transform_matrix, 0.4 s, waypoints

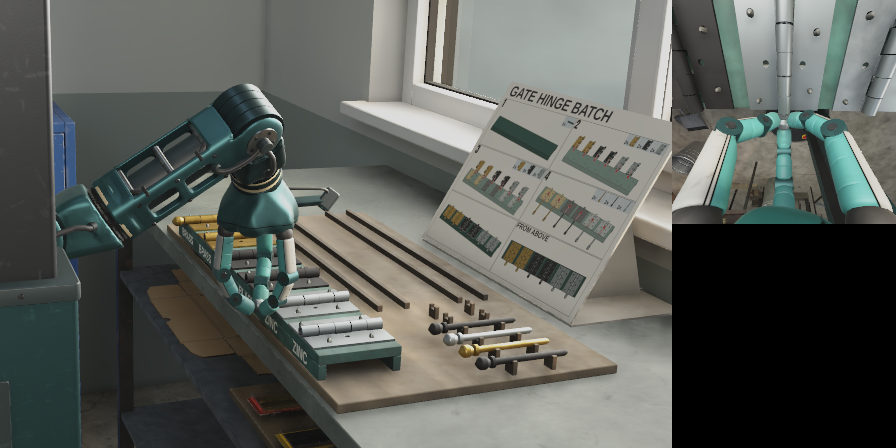R 116 -370 54, 0 -3 -100, -88 47 -1, 9, tips 0 -13 151, 11 6 151, -11 6 152. Base. Camera -1002 5 476, 89 -38 -26, -38 -93 5
matrix: -0.475 -0.880 0.002 0.116 -0.880 0.475 -0.025 -0.370 0.021 -0.013 -1.000 0.054; gripper: 0.009; thumb: 0.000 -0.013 0.151; index: 0.011 0.006 0.151; middle: -0.011 0.006 0.152
base: 0.000 0.000 0.000

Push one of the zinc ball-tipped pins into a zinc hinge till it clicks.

matrix: -0.475 -0.880 0.002 0.117 -0.879 0.475 -0.042 -0.382 0.036 -0.022 -0.999 0.055; gripper: 0.031; thumb: 0.000 0.014 0.132; index: -0.024 -0.014 0.120; middle: 0.025 -0.015 0.119
